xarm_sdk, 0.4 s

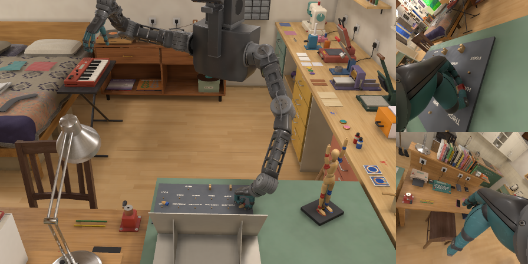R 478 -434 609, 0 0 -100, 100 0 0, 96, tips 15 -12 123, 21 106 124, 4 106 125, -13 107 122. L 519 397 5, 9 -2 -100, 23 97 0, 4, tips 17 -32 107, 18 -59 108, 6 -43 70, -10 -41 62. Base. Camera 1711 886 1186, -73 -45 -52, -52 85 0
right.set_servo_cartesian([478.4, -434.2, 609.0, -180.0, -0.1, 90.0])
right.set_gripper_position(850)
right.move_thumb(15.0, -12.1, 123.1)
right.move_index(21.1, 105.7, 124.2)
right.move_middle(4.0, 106.3, 125.3)
right.move_ring(-12.5, 106.7, 121.6)
left.set_servo_cartesian([519.3, 396.8, 4.6, -179.9, 5.5, 166.7])
left.set_gripper_position(39)
left.move_thumb(17.3, -31.8, 106.6)
left.move_index(18.2, -59.3, 107.7)
left.move_middle(6.3, -43.3, 69.9)
left.move_ring(-9.9, -41.2, 61.9)
base.move(0.0, 0.0, 0.0)

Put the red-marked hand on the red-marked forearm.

right.move_thumb(14.9, -12.0, 123.1)
right.move_index(21.1, 105.6, 124.2)
right.move_ring(-12.6, 106.7, 121.6)
left.set_servo_cartesian([519.0, 396.4, 22.9, -179.9, 5.5, 166.7])
left.set_gripper_position(20)
left.move_thumb(17.2, -33.1, 105.7)
left.move_index(18.2, -57.3, 107.0)
left.move_middle(6.3, -43.3, 69.8)
left.move_ring(-9.9, -41.3, 61.7)
base.move(0.1, 0.0, 0.0)
